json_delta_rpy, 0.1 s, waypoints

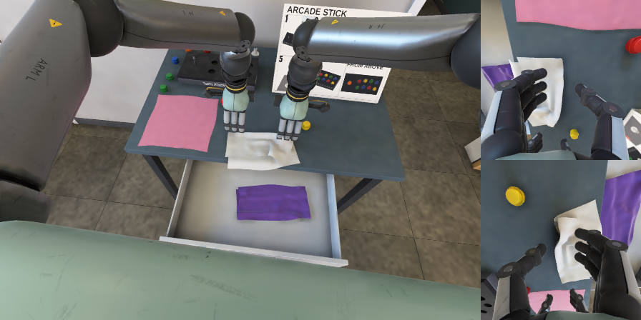R 600 -77 885, 0 1 -100, -100 1 0, 45, tips 0 -32 145, 23 30 146, 0 31 146, -23 30 147. L 612 90 880, 0 0 -100, 100 -1 0, 45, tips 0 32 145, 23 -30 147, 0 -31 147, -23 -31 146. Base. Head 8 60. Camera 123 9 1477, 49 7 -87, 14 -99 0

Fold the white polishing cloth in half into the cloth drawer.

{"right": {"position": {"x": -5.1, "y": -3.1, "z": -3.4}, "rotation": {"roll": 0.0, "pitch": -0.1, "yaw": -0.1}, "thumb": {"thumb_x": 0.0, "thumb_y": -0.4, "thumb_z": 0.1}, "index": {"index_x": 0.0, "index_y": 0.4, "index_z": 0.1}, "middle": {"middle_x": 0.0, "middle_y": 0.1, "middle_z": -0.1}, "ring": {"ring_x": 0.0, "ring_y": 0.4, "ring_z": 0.1}}, "left": {"position": {"x": -13.6, "y": -0.6, "z": -1.6}, "rotation": {"roll": 0.0, "pitch": -3.2, "yaw": 0.0}, "grip": 0.52, "thumb": {"thumb_x": 0.0, "thumb_y": 11.9, "thumb_z": 0.0}, "index": {"index_x": 0.0, "index_y": -12.0, "index_z": 0.0}, "middle": {"middle_x": 0.0, "middle_y": -10.8, "middle_z": 0.0}, "ring": {"ring_x": 0.0, "ring_y": -10.8, "ring_z": 0.0}}, "head": {"pan": -0.1, "tilt": -0.1}}
